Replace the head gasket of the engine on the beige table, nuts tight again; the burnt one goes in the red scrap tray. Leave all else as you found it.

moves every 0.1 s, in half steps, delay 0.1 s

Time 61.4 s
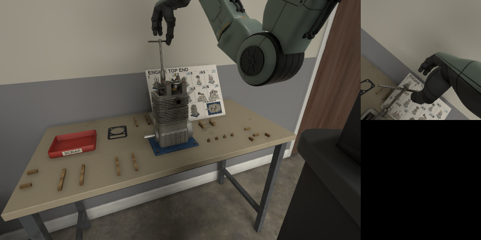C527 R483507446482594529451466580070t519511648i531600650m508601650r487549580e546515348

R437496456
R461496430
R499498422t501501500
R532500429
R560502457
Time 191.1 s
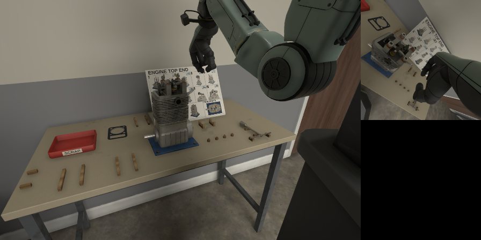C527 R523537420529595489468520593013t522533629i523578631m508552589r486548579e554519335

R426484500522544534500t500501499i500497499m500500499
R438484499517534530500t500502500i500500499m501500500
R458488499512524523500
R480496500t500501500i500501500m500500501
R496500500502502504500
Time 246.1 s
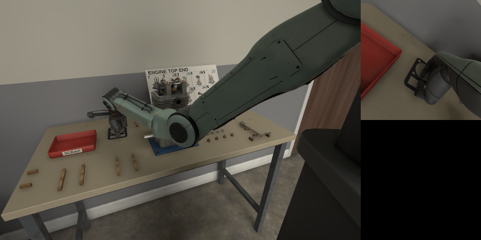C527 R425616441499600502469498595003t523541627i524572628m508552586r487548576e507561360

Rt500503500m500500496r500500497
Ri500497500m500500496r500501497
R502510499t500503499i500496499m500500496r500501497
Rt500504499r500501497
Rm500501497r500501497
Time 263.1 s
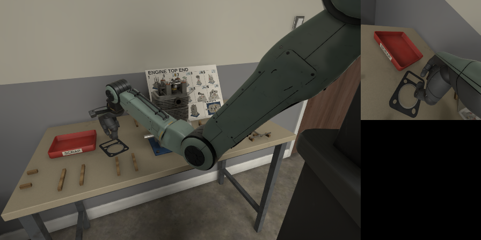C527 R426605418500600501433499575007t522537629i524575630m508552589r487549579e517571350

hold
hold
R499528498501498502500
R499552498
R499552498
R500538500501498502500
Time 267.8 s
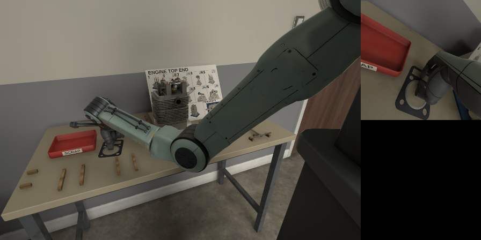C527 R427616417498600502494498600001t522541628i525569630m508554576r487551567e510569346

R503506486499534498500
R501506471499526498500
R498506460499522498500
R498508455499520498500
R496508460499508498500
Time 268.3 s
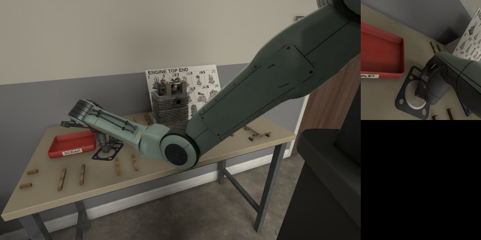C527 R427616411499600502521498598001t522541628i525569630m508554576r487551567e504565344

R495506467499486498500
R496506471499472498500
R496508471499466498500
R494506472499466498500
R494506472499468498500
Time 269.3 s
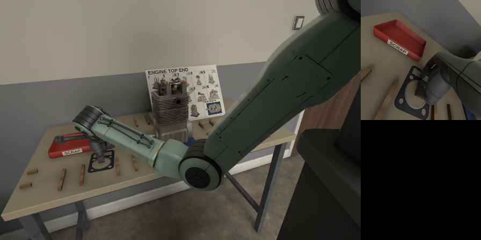C527 R423616396499600502472497596001t522541628i525569630m508554576r487551567e515575336

R516506441499486498500
R525508428499492498500
R531508425
R531506425497496499500
R530506424497496499500
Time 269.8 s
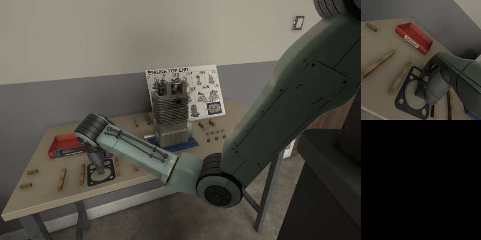C527 R428616379498600502462497592001t522541628i525569630m508554576r487551567e524580329

R523506442
R512506473499498498500
hold
hold
R500500500500500500500
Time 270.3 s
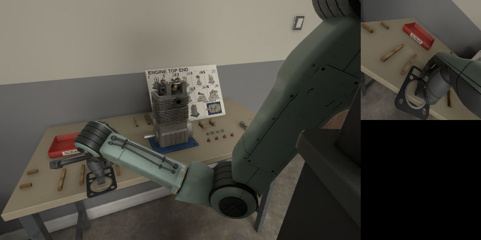C527 R432616369498600502460497592001t522541628i525569630m508554576r487551567e530583325

hold
Rt502506498i501494498
hold
Ri501495498
R500502500t500502499i500498499
Rt499500500i500501500
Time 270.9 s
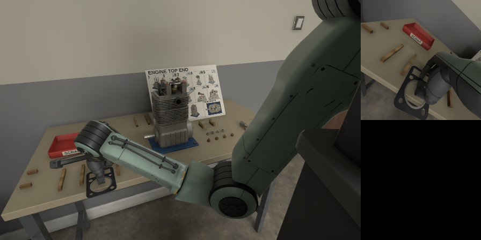C527 R432616369498600502460497592001t522541629i525569631m508554576r487551567e530583325

Rt500499500
Ri500502500
Rt500498500
Rt500496500i500504500
Rt500494500i499505500
Rt500494500i499505500
hold
Ri499503501m500499506r500498506
Ri500501500m500499514r500497512
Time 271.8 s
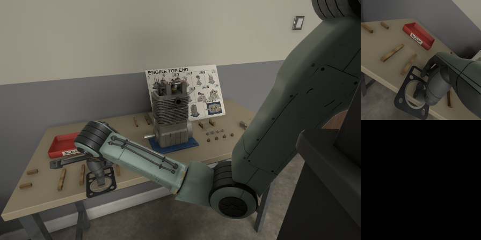C527 R432616370498600502460497592010t522535628i524575630m508554576r487551567e530583325

Rt500502500i500498500m500499511r500498510
R500496500t501505499i501495499m500500503r500500502
R501490497499500498500t501506498i501494498m500500496r500500496
R501478497
R500464500t499499501i499504501m500500503r500499504
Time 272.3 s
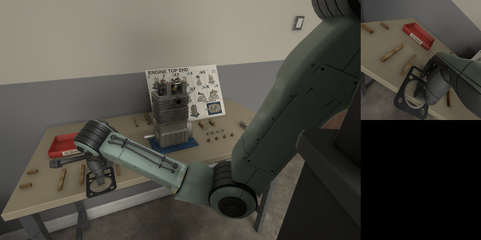C527 R432615369498600502460498592004t523538627i524571629m508552585r487549576e530583325

R500456500t499498502i499505502m500500503
R500454500r500500505
R500460500m499500503
R500470500
R500484500
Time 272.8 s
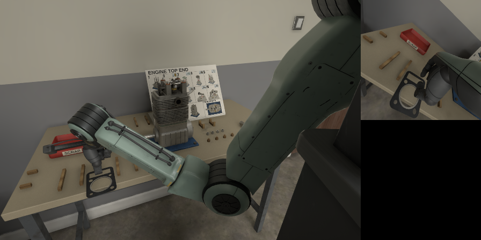C527 R432604369498600502460498592006t522538628i524575630m508552587r487548580e526581325

hold
hold
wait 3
R500498500
R500490500e500490500
R500482500e500480500
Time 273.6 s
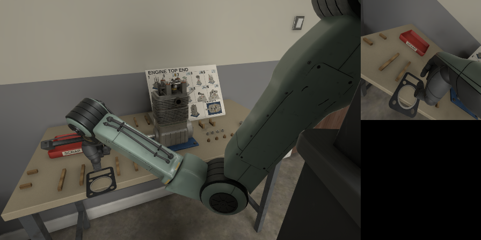C527 R432602369499600502460498592007t522538628i524575630m507552590r487548580e526581326

R500474500e500472500
R502466499e500466500
R500456500e498460501
R500450500e496458502
R500452500e496458502
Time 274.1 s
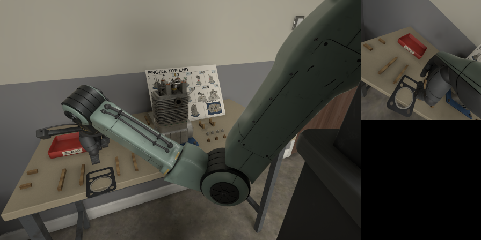C527 R432593369498600502460498592007t522538628i524575630m507552590r487548580e525573326

R500456500e498458501
R500458500e498458501
R500460500e500460500
R500462500e500460500
R502462499e500460500
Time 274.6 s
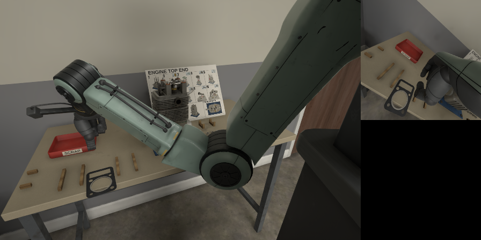C527 R432580369498600502460498592007t522538628i524575630m507552590r487548580e525561326

R502462499e500460500
R500460500e500460500
R500460500e500460500
R500460500e498460501
R500462500e500460500
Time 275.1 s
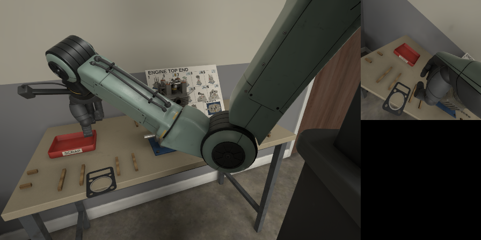C527 R432569369498600502460498592007t522538628i524575630m507552590r487548580e525550326

R500460500e500460500
R500458500e498460501
R500462500e500460500
R501460502e500460500
R501460502e500460500
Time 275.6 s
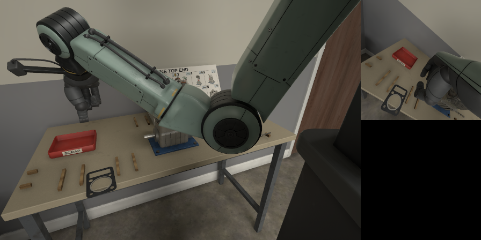C527 R432558369498600502460498592007t522538628i524575630m507552590r487548580e525539326

R500460500e500460500
R502462499e500460500
R502460499e500460500
R500460500e500460500
R500462500e500460500
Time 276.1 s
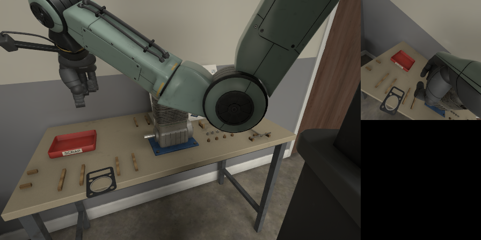C527 R432547369499600502460498592007t522538628i524575630m507552590r487548580e525528326

R500470500e502462499
R500478500e504468498
R500486500e502480499
hold
hold
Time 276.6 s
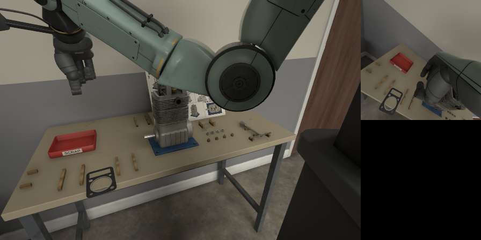C527 R432540369499600502460498592007t522538628i524575630m507552590r487548580e526518326

hold
hold
Ri500501501
Rt500495507i499508509m500501504
Rt500479518i500523519m499506528
Rt502461520i503539518m499535553
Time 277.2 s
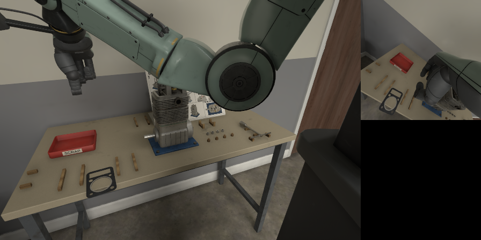C527 R432540369499600502460498592013t522535633i523581637m507552593r487548580e526519326

Rt497459511i504536508m500560551
Rt499474502i505524499m502559529
Rt497488498i505510498m502536507
Rt499494499i504505499m501518500
Rm500510500
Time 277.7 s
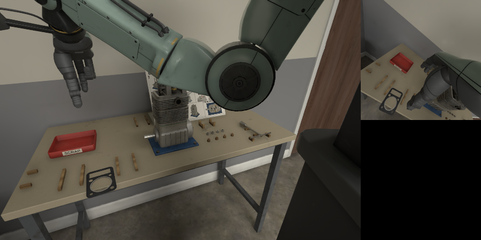C527 R432540369499600502460498592112t520490648i529624649m508617650r487548580e526519326

hold
hold
Rm500501500
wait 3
R514496518497502499500t500506501i500496501m500498500
R530494539494504501500t500509501i500493501m500495500
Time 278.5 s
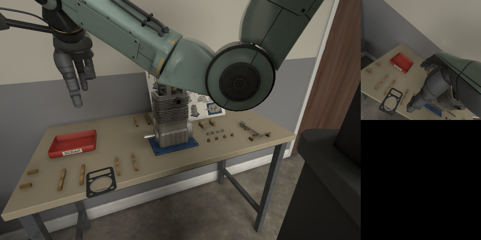C527 R432539370499600501460498592115t520487648i531625649m508626650r487548580e526519326

R548490560492508501500m500491500
R564486570491510500500t499506500i500496500m500495500
R571482574490508502500i500496500m500495500
R574482570490508502500i500496500m500496500
R579482566492508501500t500504500i500499500m500498500
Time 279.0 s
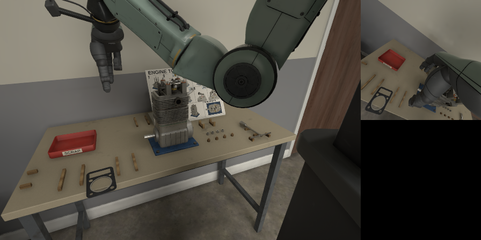C527 R448536387497600493467506594099t519498649i531616650m508617650r487548580e531520332

R580480563493508503500t501500500i500499500m500498500
R580482559495506502500t500499500
R580486559498502501500
R581494561502498499500
R577500562505496498500
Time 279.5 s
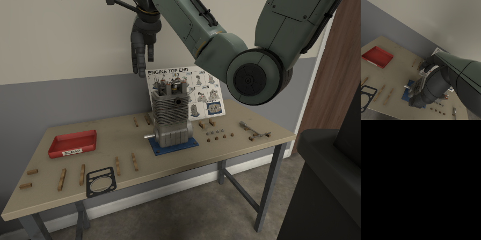C527 R471531404494599488471510595097t519498649i531614650m508614650r487548580e539521337

R577504562507494497500
R579506561511494495500
R580506559511494495500
R580506552511494495500
R566506541510496493500
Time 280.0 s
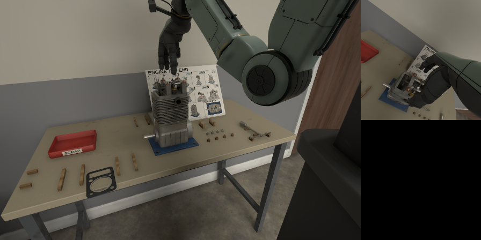C527 R493532422497600495465503594097t519498649i531614650m508614650r487548580e548523339

R547504528508498494500
R523500514
R506500504502500499500
hold
hold
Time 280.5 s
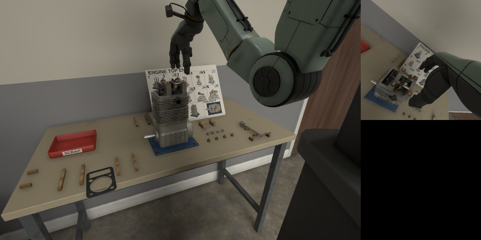C527 R502533427500600500463500593097t519498649i531614650m508614650r487548580e552523338

hold
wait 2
R500514500
R500530500
R500540500
R500542500
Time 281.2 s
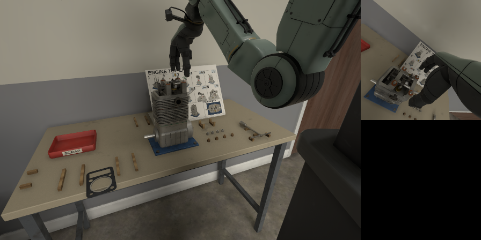C527 R502537427500600500464500593097t519498649i531614650m508614650r487548580e552524336

R500538500
R502532499
R500522500
R500514500
R500506500
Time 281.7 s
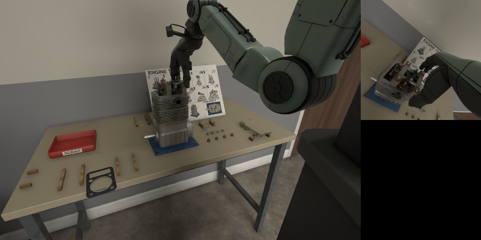C527 R502546427500600500464500593097t519498649i531614650m508614650r487548580e555525332

hold
hold
Rt500504500i500498500m500496500
Rt500506500i500496500m500495500
Rm500495500
Rt500505500i500496500m500495500
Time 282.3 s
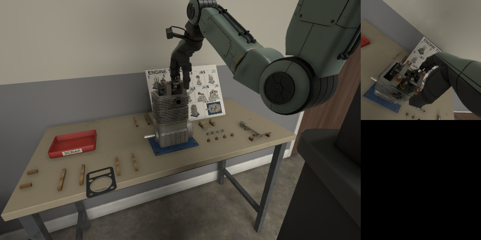C527 R502547427500600500464500593093t519500649i531613650m508612650r487548580e555525332

Rt500505500i500496500m500495500
Rt500505500i500496500m500495500
Rt500505500i500496500m500495500
Rt500505500i500496500m501500500
Rt500500501i500496500m500501500
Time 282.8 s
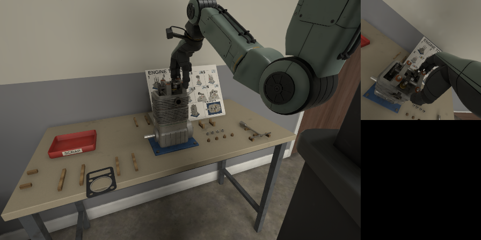C527 R502547427500600500464500593078t519509649i531605650m508606650r487548580e555525332

Rt500503500i500501500m500498500
Rt500507500i500499500m500495500r500500498
Rt501511499i500496500m500494499r500500496
hold
Rt500511500i500495500m500494500r500500496
Rm500494500r500500497
Rr500500497
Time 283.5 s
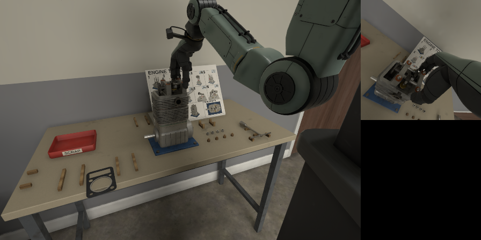C527 R502547427500600500464500593075t520510649i531605650m508604650r487548576e555525332

Ri499495500r500501497
Rt501519499i499491500m500490499r500501497
Rt502531496i499485500m500484498r500501497
Rt502534495i499483499m500483497
Rt502535494i498482499m500482497r500501498
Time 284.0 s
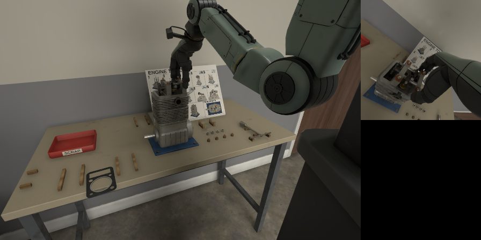C527 R502547427500600500464500593074t520511649i531604650m508604650r487549571e555525332

hold
Rt502534494i497479499m501496499r500501498
R496500502500498500500m502500500r500502499
R498500501500500500500
hold
